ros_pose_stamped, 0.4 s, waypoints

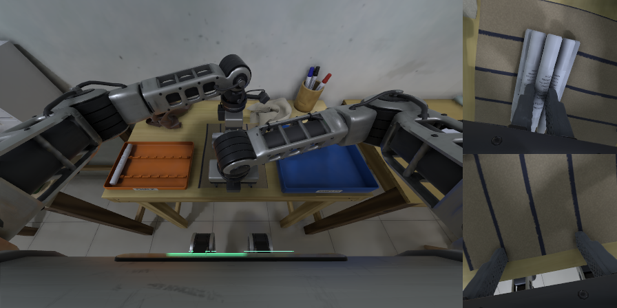R 296 -5 17, 17 0 -99, -1 -100 0, 90. L 456 -7 44, 0 0 -100, -100 1 0, 16. Base. Head 0 56. Camera 111 0 440, 56 0 -83, 0 -100 0
right_pose: {position: {x: 0.2958, y: -0.0054, z: 0.0171}, orientation: {x: 0.996, y: -0.004, z: 0.086, w: 0.001}}
right_gripper: {position: 0.0900}
left_pose: {position: {x: 0.4561, y: -0.0074, z: 0.0442}, orientation: {x: -0.705, y: 0.709, z: 0.000, w: 0.001}}
left_gripper: {position: 0.0156}
base: {forward: 0.0000, left: 0.0000, turn_left: 0.000}
head: {pan: -0.001, tilt: 0.980}

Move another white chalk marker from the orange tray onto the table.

left_pose: {position: {x: 0.4559, y: -0.0075, z: 0.0443}, orientation: {x: -0.705, y: 0.709, z: 0.000, w: 0.001}}
left_gripper: {position: 0.0137}
head: {pan: -0.003, tilt: 0.978}
